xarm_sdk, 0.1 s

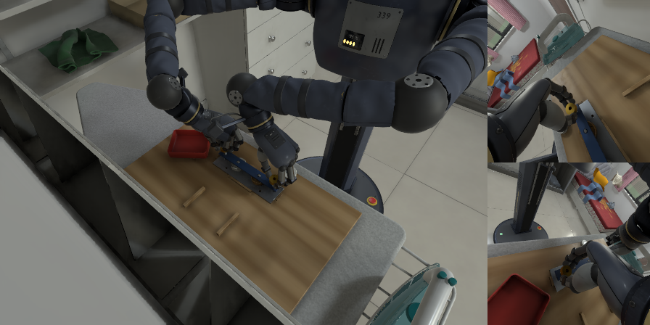R 445 -219 945, -1 0 -100, -53 85 1, 18, tips 15 30 124, 24 63 126, 6 63 125, -10 43 56, -22 42 51. L 473 -56 945, 0 0 -100, -24 -97 0, 17, tips 15 -30 124, 24 -62 125, 6 -62 125, -10 -42 56, -22 -42 51. Base. Camera 859 129 1536, -52 -36 -78, -52 85 -5
right.set_servo_cartesian([444.7, -219.4, 944.7, 179.7, -0.4, -147.8])
right.set_gripper_position(160)
right.move_thumb(15.2, 30.3, 124.2)
right.move_index(24.1, 63.2, 125.5)
right.move_middle(5.7, 63.4, 124.8)
right.move_ring(-9.9, 43.4, 55.6)
right.move_little(-22.0, 42.0, 50.8)
left.set_servo_cartesian([473.2, -56.1, 944.9, -180.0, 0.0, -13.8])
left.set_gripper_position(154)
left.move_thumb(14.9, -29.6, 123.5)
left.move_index(24.5, -61.7, 125.3)
left.move_middle(5.8, -62.3, 125.1)
left.move_ring(-10.0, -42.1, 56.1)
left.move_little(-21.6, -41.6, 51.2)
base.move(0.0, 0.0, 0.0)

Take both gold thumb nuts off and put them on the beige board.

right.set_servo_cartesian([444.9, -219.6, 951.5, 179.7, -0.4, -147.9])
right.set_gripper_position(23)
right.move_thumb(16.2, 38.6, 122.1)
right.move_index(23.0, 57.2, 124.0)
right.move_middle(5.5, 59.5, 123.5)
right.move_ring(-10.0, 43.7, 55.4)
right.move_little(-21.6, 42.0, 50.8)
left.set_servo_cartesian([472.4, -56.6, 950.7, -180.0, 0.1, -13.8])
left.set_gripper_position(24)
left.move_thumb(16.7, -42.0, 119.9)
left.move_index(22.7, -53.6, 122.7)
left.move_middle(5.8, -58.1, 123.6)
left.move_ring(-10.5, -41.6, 56.5)
left.move_little(-21.3, -41.7, 52.0)
